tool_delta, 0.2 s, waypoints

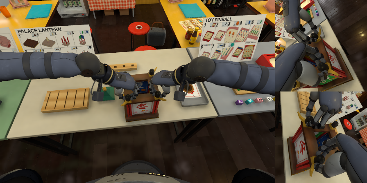R 87 476 309, 0 100 0, -85 0 53, 18, tips 15 30 124, 24 62 125, 6 64 125, -10 40 65, -21 39 58. L -43 477 291, 0 100 0, -98 0 -21, 18, tips 16 -32 123, 23 -64 125, 6 -65 124, -10 -40 63, -21 -39 57. Base. Head 0 56. Camera 693, 0 83 56, 100 0 0

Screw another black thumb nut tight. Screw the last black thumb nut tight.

R500500500500501567485t502517495i499493498m500492497r500500496l501500496 L500498500500500567485t499491498i499505499m500505498r500500496l500499497 B500500500
